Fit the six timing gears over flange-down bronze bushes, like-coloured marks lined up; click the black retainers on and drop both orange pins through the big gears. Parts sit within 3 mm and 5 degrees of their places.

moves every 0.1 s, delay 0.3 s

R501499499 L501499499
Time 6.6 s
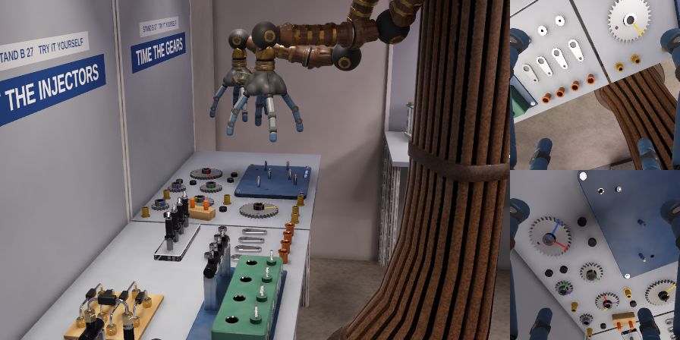C516 R482614841500600500520500402196t500390679i609500679m500609679r391500679e583556816 L505600709500600500480500598195t500610679i610500679m500390679r390500679e606525736

hold
L497497500501501501500
L491495501501502501500e492502497
L485492502501504502500e488504494
L480490502501506503500e485505492
L476487502501507503500e482506490
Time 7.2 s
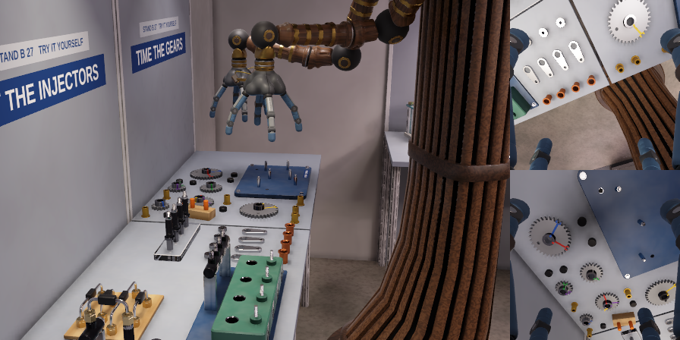C516 R482614841500600500520500402196t500390679i609500679m500609679r391500679e583556817 L503600709499600500481499598195t500610679i610500679m500390679r390500679e605525736

L473486503502508503500e479508488
L471485503502510503500e477509486
L472486502501512503500e476510483
L473486502500513503500e476510481
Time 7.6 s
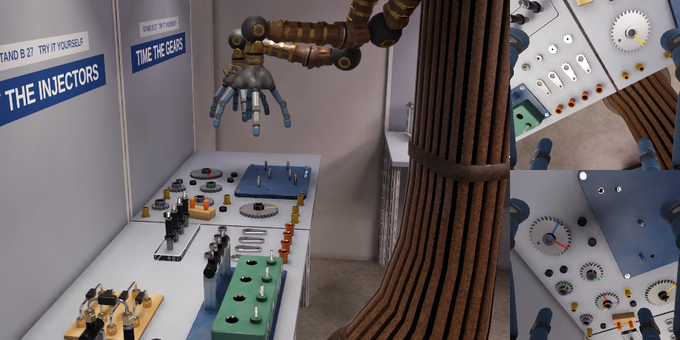C516 R482614841500600500520500402196t500390679i609500679m500609679r391500679e583556817 L493595711496600502491498600195t500610679i610500679m500390679r390500679e599528732

L476488501500513502500e476510480
L479491500500514501500e477511478
L483494499499514501500e479511477
L487498497498514500500e481511477
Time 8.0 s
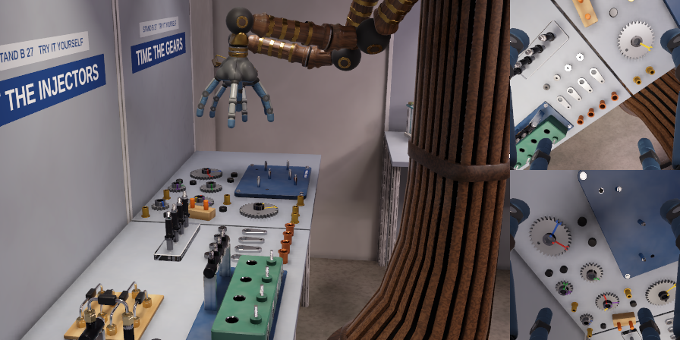C516 R482614841500600500520500402196t500390679i609500679m500609679r391500679e583556817 L480589712494600503509498600195t500610679i610500679m500390679r390500679e589532725

L491502496498514498500e482510477
L496505495498513497500e483509477
L499506495498512497500e487508479
L501508495498511497500e489507481
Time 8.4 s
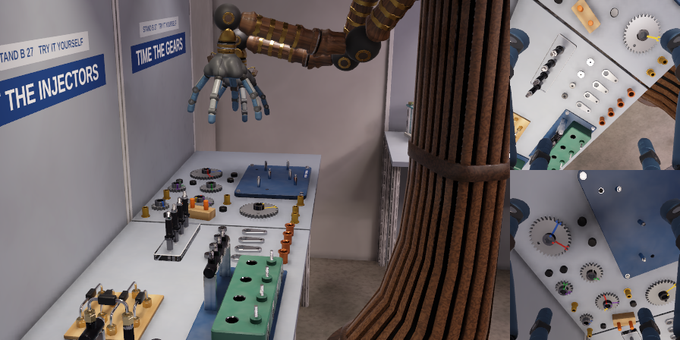C516 R482614841500600500520500402196t500390679i609500679m500609679r391500679e583556816 L473588712495600501531501595195t500610679i610500679m500390679r390500679e580537715

L504509494498510496500e490506483
L505508494498508496500e491505486
L505507495499506497500e493503489
L504505496499504498500e495501492
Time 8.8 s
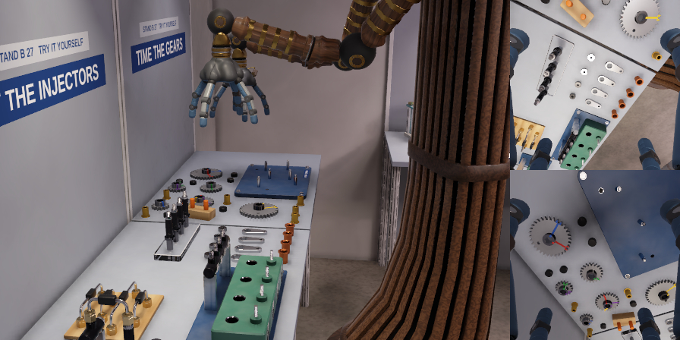C516 R482614841500600500520500402196t500390679i609500679m500609679r391500679e583556816 L472591710501600497548502588195t500610679i610500679m500390679r390500679e575541706

L503503497499503499500e496500496
R502499499 Le496499499
hold
hold
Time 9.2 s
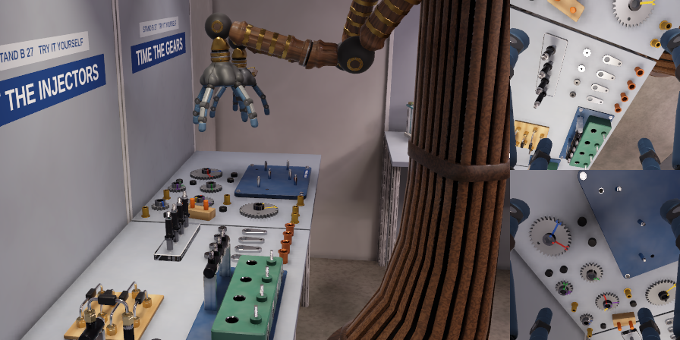C516 R482614841500600500520500402196t500390679i609500679m500609679r391500679e583556816 L474594708505600494555502583195t500610679i610500679m500390679r390500679e573543700

hold
hold
hold
L503498498
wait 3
